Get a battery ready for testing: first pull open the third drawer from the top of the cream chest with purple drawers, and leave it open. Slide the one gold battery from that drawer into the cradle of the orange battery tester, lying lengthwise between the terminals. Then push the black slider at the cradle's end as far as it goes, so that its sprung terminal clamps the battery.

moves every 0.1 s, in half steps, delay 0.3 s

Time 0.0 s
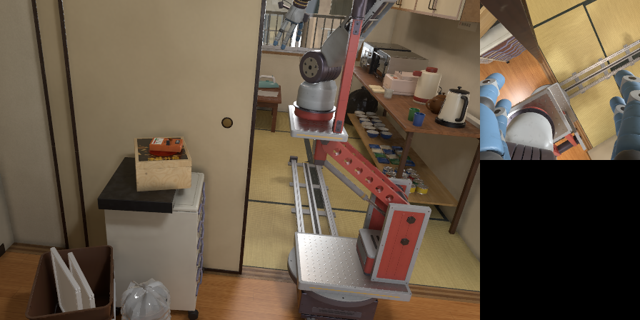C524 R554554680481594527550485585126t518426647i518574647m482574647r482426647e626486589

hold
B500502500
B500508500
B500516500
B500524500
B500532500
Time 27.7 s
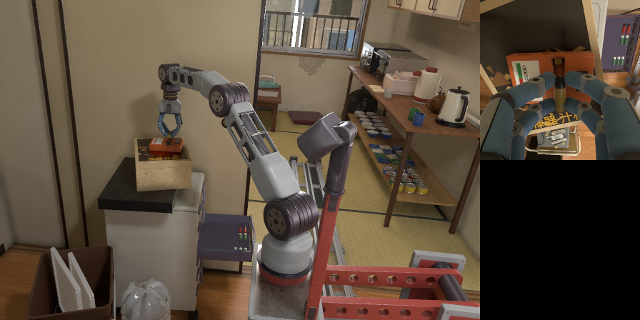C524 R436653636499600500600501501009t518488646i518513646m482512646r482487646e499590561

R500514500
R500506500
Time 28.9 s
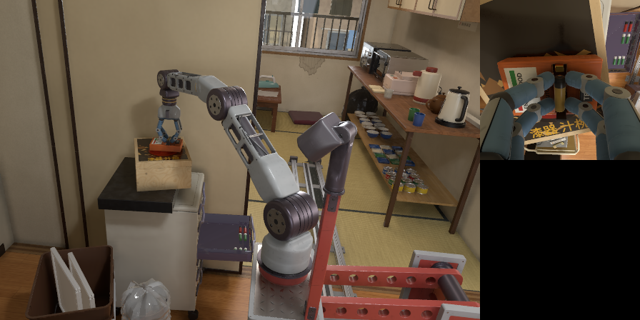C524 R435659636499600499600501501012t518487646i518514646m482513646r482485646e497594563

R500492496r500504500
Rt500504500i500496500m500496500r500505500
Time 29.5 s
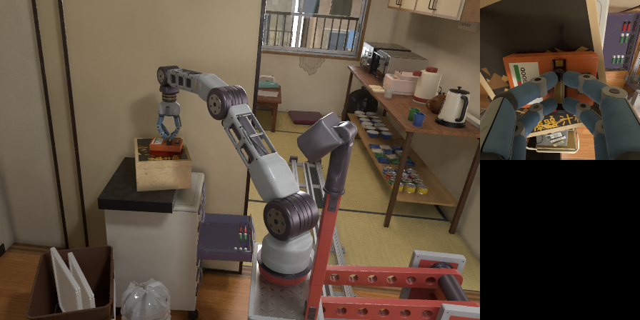C524 R435655636499600500600501501004t518491646i518511646m482510646r482489646e497593563

R500504500t500508496i500487494m500486494r500513494
R500508500t500512494i500481490m500481490r500518490
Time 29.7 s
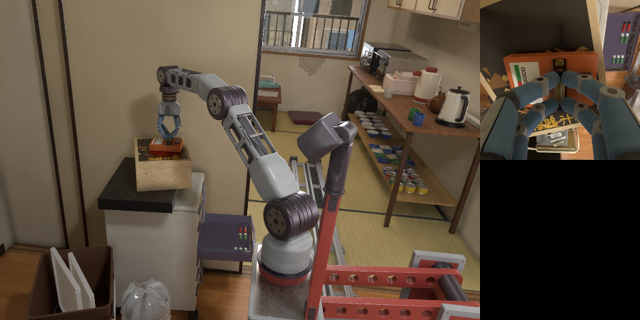C524 R435655636499600500600501501000t518493646i518509646m482507647r482491646e497593563

R500510500t500505498i500492496m500491496r500508496
R500510500t500502499i500496498m500495497r500504498
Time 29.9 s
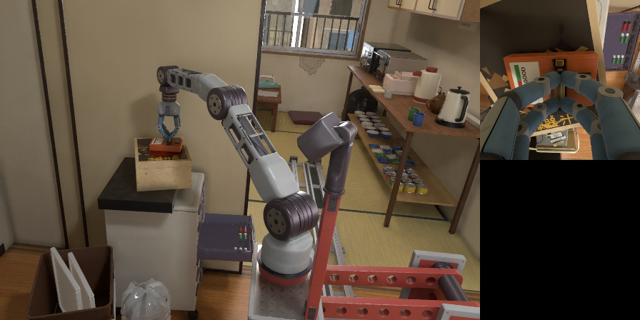C524 R435655636499600500600501501000t518494647i518508647m482506647r482493647e497593563

R500512500m500495498r500504498
R500514500t500505497i500492496m500491496r500508496
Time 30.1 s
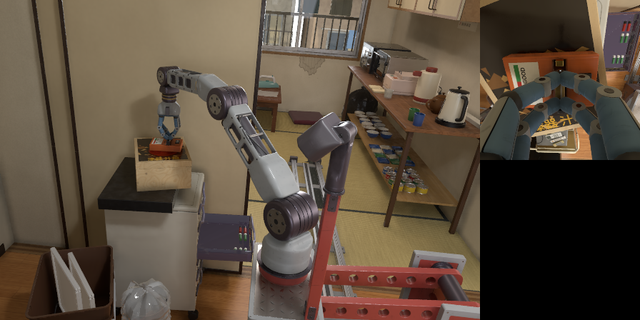C524 R435656636499600499600501501000t518495646i518506646m482505647r482494646e497593563

R500514500
R500514500t500506498i500491496r500509496
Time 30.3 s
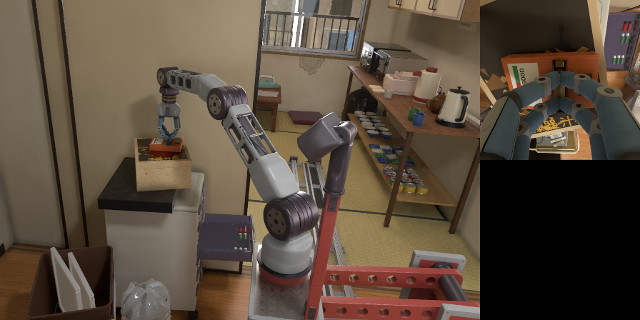C524 R435656636499600500600501501000t518495646i518507646m482505647r482493646e497593563

Ri500491497
hold
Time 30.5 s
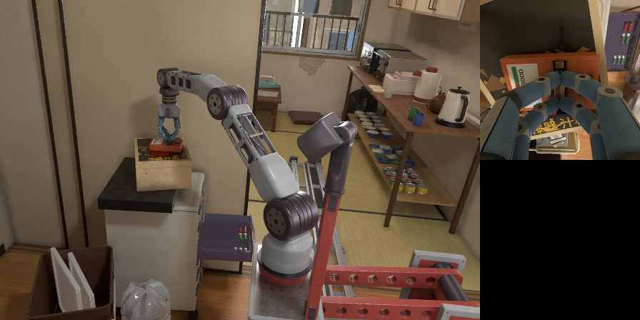C524 R435657636499600500600501501000t518494646i518507646m482505646r482493646e497593563

hold
hold
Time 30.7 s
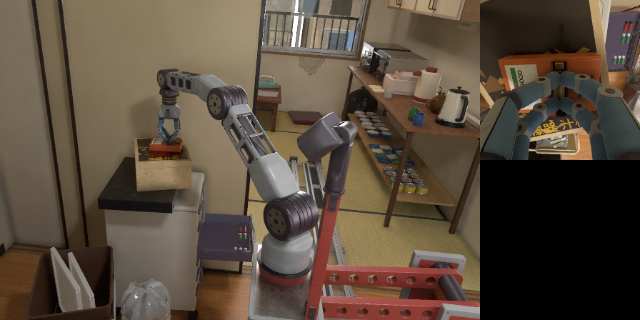C524 R435658636499600500600501501000t518495646i518507646m482505646r482493646e497593563

R500488500
R499470497503500499500
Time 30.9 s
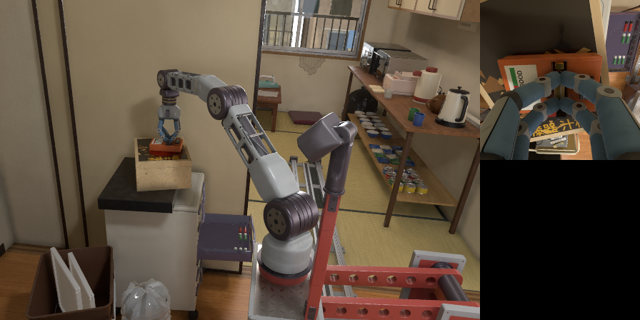C524 R435658636499600500600501501000t518495646i518507647m482505646r482493646e497593563

R500460484508500502500i500491496m500490496r500510496
R502466467514500503500t500507497i500489495m500489495r500511496
R503478447522500505500t500508496i500488494m500488494r500512494
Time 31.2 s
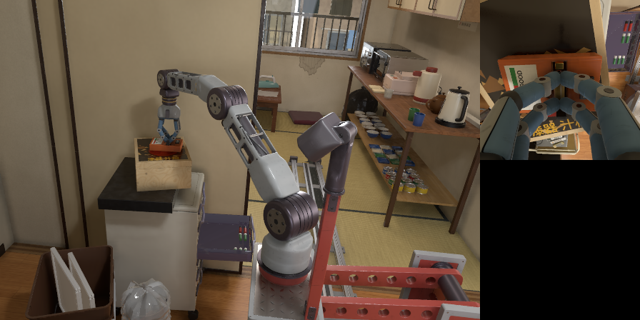C524 R435658636499600499600501501000t518495646i518506647m482505646r482493646e497593563

R502490437527500505500t500509496i500487494m500487494r500514494
R502496437526498507500t500510495i500485493m500485493r500515493
